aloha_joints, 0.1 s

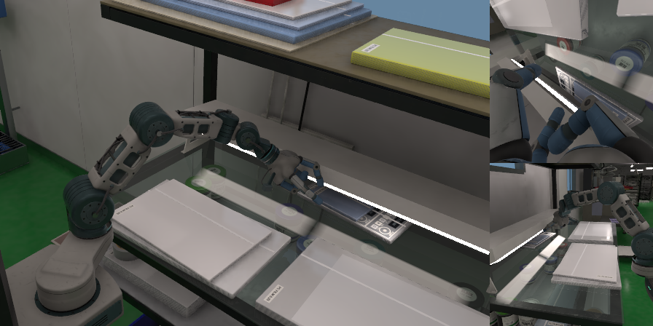R joints -28 52 35 77 28 19 -93, 712 -310 975, 41 -67 -62, 73 65 -21, 160, tips 0 -77 157, -24 0 98, 0 105 152, -31 0 158. Torso joints 503. Camera -450 -869 1806, 71 49 -51, 60 -80 6
[-0.497, 0.916, 0.615, 1.340, 0.485, 0.339, -1.618, 1.00, 0.000, -0.077, 0.157, -0.024, 0.000, 0.098, 0.000, 0.105, 0.152, -0.031, 0.000, 0.158, 0.503]

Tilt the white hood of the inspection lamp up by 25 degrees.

[-0.487, 0.901, 0.608, 1.310, 0.482, 0.373, -1.585, 1.00, 0.000, -0.077, 0.157, -0.024, 0.000, 0.098, 0.000, 0.115, 0.145, -0.032, 0.000, 0.158, 0.504]
